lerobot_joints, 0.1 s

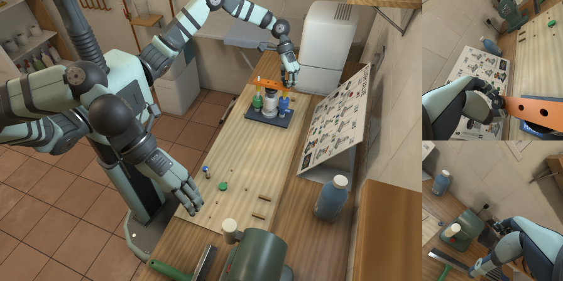R joints 153 28 54 89 67 -23 -32, 537 -187 418, 0 0 -100, 100 0 0, 81, tips 13 -10 103, 18 89 104, 3 90 105, -11 90 102. L joints 149 41 -36 78 -39 -41 -55, 476 506 210, 0 -1 -100, -85 52 0, 31, tips 13 -17 105, 20 -60 106, 5 -61 105, -8 -35 48. Torso joints 827. Base. Camera 786 -353 883, -44 50 -75, 81 57 -9
{"right_j1.pos": 152.5, "right_j2.pos": 27.9, "right_j3.pos": 54.2, "right_j4.pos": 88.8, "right_j5.pos": 67.2, "right_j6.pos": -22.8, "right_j7.pos": -31.6, "right_grip.pos": 100, "right_thumb_x.pos": 12.5, "right_thumb_y.pos": -10.3, "right_thumb_z.pos": 103.3, "right_index_x.pos": 17.7, "right_index_y.pos": 89.0, "right_index_z.pos": 104.3, "right_middle_x.pos": 3.3, "right_middle_y.pos": 89.6, "right_middle_z.pos": 105.3, "right_ring_x.pos": -10.5, "right_ring_y.pos": 89.9, "right_ring_z.pos": 102.2, "left_j1.pos": 148.7, "left_j2.pos": 41.2, "left_j3.pos": -36.3, "left_j4.pos": 78.4, "left_j5.pos": -39.2, "left_j6.pos": -40.9, "left_j7.pos": -54.8, "left_grip.pos": 39, "left_thumb_x.pos": 13.1, "left_thumb_y.pos": -16.5, "left_thumb_z.pos": 104.9, "left_index_x.pos": 20.0, "left_index_y.pos": -59.7, "left_index_z.pos": 105.8, "left_middle_x.pos": 5.0, "left_middle_y.pos": -60.8, "left_middle_z.pos": 105.2, "left_ring_x.pos": -8.4, "left_ring_y.pos": -34.8, "left_ring_z.pos": 47.9, "t1.pos": 827.3, "forward.pos": 0.0, "left.pos": 0.0, "turn_left.pos": 0.0}

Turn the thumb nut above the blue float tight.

{"right_j1.pos": 152.4, "right_j2.pos": 27.7, "right_j3.pos": 54.2, "right_j4.pos": 88.7, "right_j5.pos": 67.2, "right_j6.pos": -22.8, "right_j7.pos": -31.6, "right_grip.pos": 100, "right_thumb_x.pos": 12.5, "right_thumb_y.pos": -10.3, "right_thumb_z.pos": 103.3, "right_index_x.pos": 17.8, "right_index_y.pos": 89.0, "right_index_z.pos": 104.3, "right_middle_x.pos": 3.3, "right_middle_y.pos": 89.6, "right_middle_z.pos": 105.3, "right_ring_x.pos": -10.6, "right_ring_y.pos": 89.9, "right_ring_z.pos": 102.2, "left_j1.pos": 153.8, "left_j2.pos": 33.1, "left_j3.pos": -39.9, "left_j4.pos": 93.5, "left_j5.pos": -27.1, "left_j6.pos": -21.3, "left_j7.pos": -40.7, "left_grip.pos": 45, "left_thumb_x.pos": 13.1, "left_thumb_y.pos": -15.0, "left_thumb_z.pos": 103.9, "left_index_x.pos": 20.0, "left_index_y.pos": -62.6, "left_index_z.pos": 105.8, "left_middle_x.pos": 5.0, "left_middle_y.pos": -63.1, "left_middle_z.pos": 105.3, "left_ring_x.pos": -8.4, "left_ring_y.pos": -34.3, "left_ring_z.pos": 53.0, "t1.pos": 827.3, "forward.pos": -0.1, "left.pos": 0.0, "turn_left.pos": 0.0}
